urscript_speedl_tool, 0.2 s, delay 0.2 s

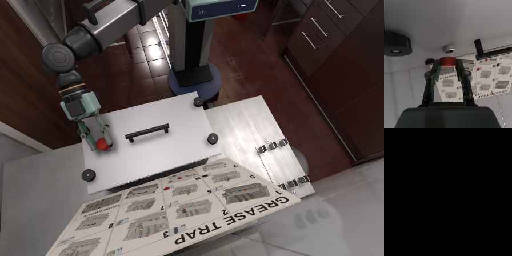R -226 533 195, 36 63 -69, 93 -19 32, 34. Camera 767, 5 91 42, 100 -6 0

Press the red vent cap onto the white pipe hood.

speedl(in_tool([0.031, -0.008, 0.017, 0.00, 0.00, 0.00]), a=5)
rq_move(253)
